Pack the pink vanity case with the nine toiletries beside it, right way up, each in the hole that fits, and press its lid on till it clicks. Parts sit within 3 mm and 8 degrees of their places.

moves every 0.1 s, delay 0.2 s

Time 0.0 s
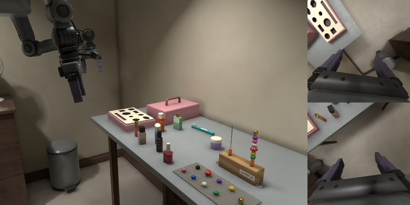C516 R432553460516599501517498401094e406410458 L408550612507599486404511526094e317514624

hold
B502499497
B509496489
B518491478
B526486467
B534481457
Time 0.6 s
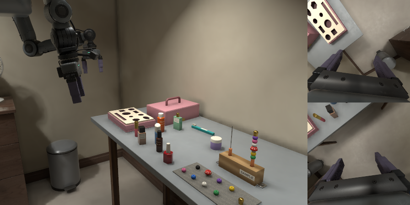C516 R431554457516599501513498401094e406410455 L413550609507599485405511529094e323514624

B541477448
B546474441
B551471434
B555469429
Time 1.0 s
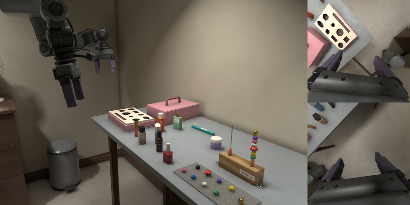C516 R433553441516599498498498400094e407410443 L437550595505599485410511543094e350514623

B557467426
B558466424
B558465424
B557466425
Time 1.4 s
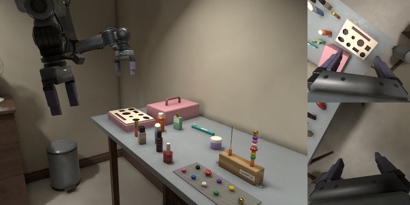C516 R429553419515599495476499403094e405410426 L468550567501599484422511562094e390514614

B555468429
B551471434
B546473439
B541477447
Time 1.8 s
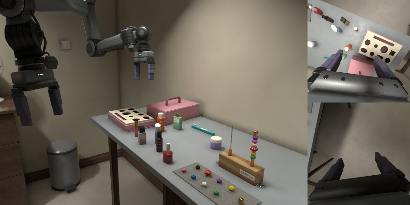C516 R421553397514599492455499411094e399410410 L492550534497599484438511577094e425514597

B535481456
B527486465
B518490476
B510495487
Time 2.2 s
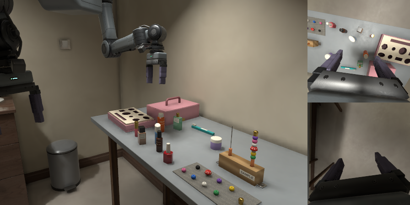C516 R414553385512599490443499418094e393410401 L502550510495599485449511585094e446514582

hold
hold
hold
hold
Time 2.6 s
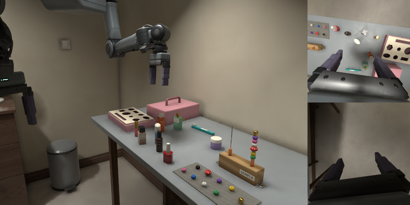C516 R412553383512599490441499419094e392410400 L503550506495599485451511587094e449514580

hold
hold
hold
L501500500500501499500
L503501501500503498500
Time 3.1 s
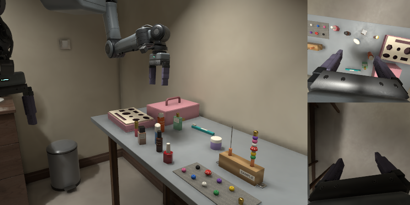C516 R412553383512599489441498419094e392410400 L503550506495599485451511587094e449514580

L507501501500506496500
L511502501501510493500
L514502502501515491500
L517503503502518489500
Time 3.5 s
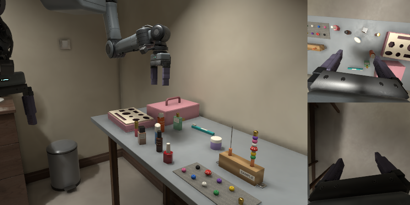C516 R412553383512599489441498419094e392410400 L506551507500599486460513591094e450514581

L521503503503521487500
L524503503503525485500
L526502503505529483500
L527501503507532482500
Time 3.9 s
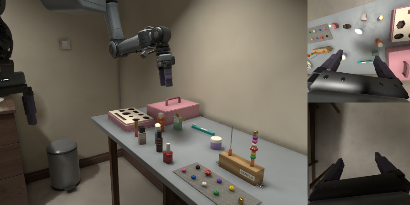C516 R412553383512599489441498419094e392410400 L515552508515598487494514599094e454514586

L530500502508534481500e519497516
L530500502510537480500e518497516
L530499502512539479500e518496519
L530499503515541478500e519494522
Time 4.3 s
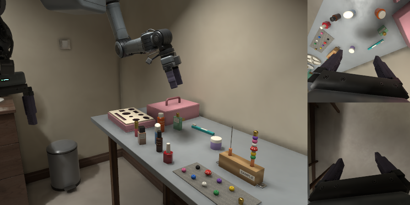C516 R412553383512599489441498419094e392410400 L528552508535592485547496588094e462513593

L528499502517542477500e519493523
L526499502519542478500e519492523
L525499503521543478500e519491523
L523500504522543477500e518490524
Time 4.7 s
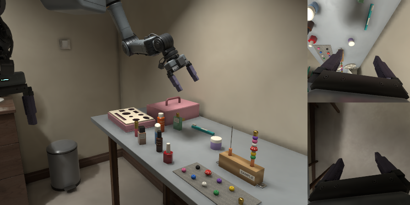C516 R412553383512599489441498419094e392410400 L540552509554581478581457540094e471510602

L519501505523542478500e518488525
L517502506524541478500e517487524
L515503508524541478500e516486524
L512506510524540479500e515486524
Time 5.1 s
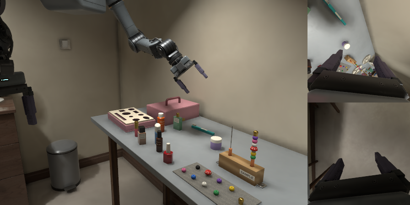C516 R412553383512599489441498419094e392410400 L550552511563570466563429469094e479505612

L510507512524538480500e514485523
L508507514523536481500e512485522
L506507516521534482500e511484521
L504508517520532483500e509484520
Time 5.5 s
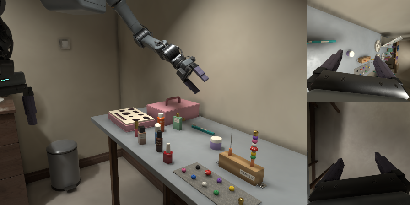C516 R412553383512599489441498419094e392410400 L554555516561565454507438422094e486499622

L503508518519530483500e508485519
L502508518517527485500e507486517
L501507519515525487500e506486516
L500506518513522488500e505487515
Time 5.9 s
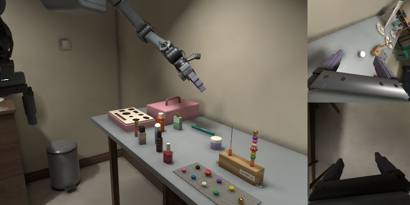C516 R412553383512599489441498419094e392410400 L556558524554564446457466416094e490492630

L500506518512519490500e504489513
L499506516510517492500e503490510
L500504513508514493500e502491509
L499503511506511494500e502493507
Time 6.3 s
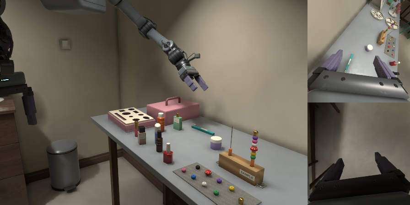C516 R412553383512599489441498419094e392410400 L556561532547566442429490430094e491487636

L499502508504508496500e501495506
L500501505503505498500
L499501502
L500501500500501500500
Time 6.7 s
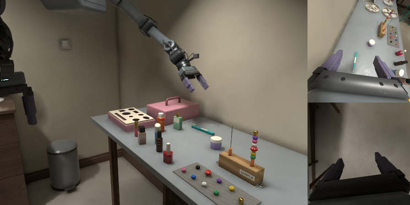C516 R412553383512599489441498419094e392410400 L556562535544567441420500440094e492484638

L500501500
hold
hold
R500502500 L500501500
R500507500e500507500 L500506500e499507500
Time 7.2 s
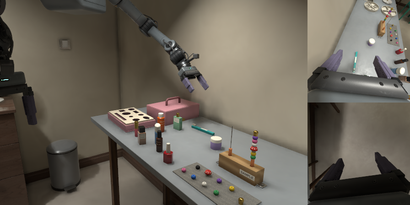C516 R412553383512599489441498419094e392410400 L556562535544567440420500441094e492484638

R500513500e500513500 L499514500e499515500
R500520501e500520500 L499521500e500520500
R500525500e500525499 L500524500e500522499
R500525500e500524499 L501524500e500522499
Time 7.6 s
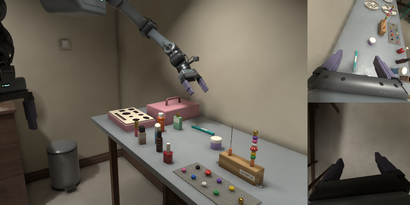C516 R412559383512599489441498419094e392416399 L555568535544567441420500441094e492490638

R500522500e500522500 L500523500e500522499
R500520500e500521500 L500521500e500521500
R500520500e500520500 L500520500e500520500
R499519500e500519500 L500519500e500520500
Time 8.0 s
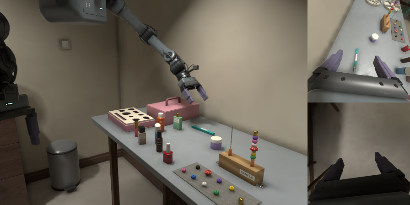C516 R412569383512599489441498419094e392426399 L556578535544567440420500441094e492500638

R500520500e500520500 L500520500e500520500
R500520499e500520500 L500520500e500520500
R500520500e500520500 L500520500e500520500
R500520500e500520500 L500519500e500520500
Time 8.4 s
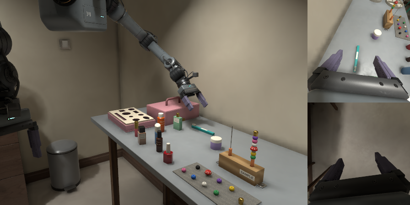C516 R412578383512599489441498419094e392435399 L556587535544567441420500440094e492508638

R500517500e500517501 L499517500e500519501
R500510500e501511502 L500511500e501515503
hold
hold
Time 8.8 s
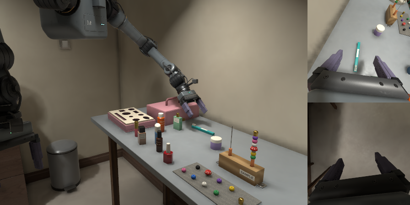C516 R412585383512599489441498419094e392442400 L555594535544567440420500441094e492516638

hold
hold
R500501500
L500502499500500500460
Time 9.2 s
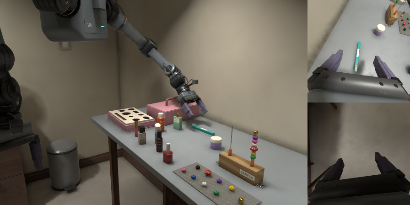C516 R412585383512599489441498419094e392442400 L556594535544567440420500440094e492517638

L503509496500500500460
L505517492500500500460
L507523489
L509525488501500500460
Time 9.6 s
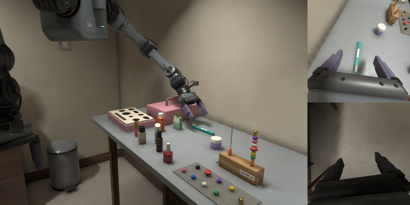C516 R412585383512599489441498419094e392442400 L557598534544567440420500441086e493519635

L508523489500499500465
L507519491500499499500
L504514495
L503509497500500500463
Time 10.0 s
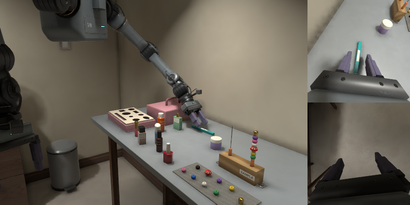C516 R412585383512599489441498419094e392442400 L560608529544567441420500440037e493523625

L502504499
L501501499
L500501500
hold
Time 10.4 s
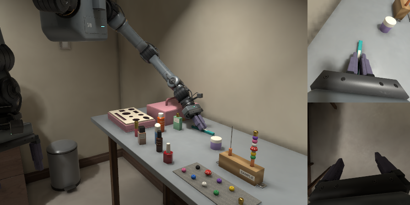C516 R412585383512599489441498419094e392442400 L561610528544567441420500440012e494524623

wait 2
L500491500
L498480501
L495468502
L488462504
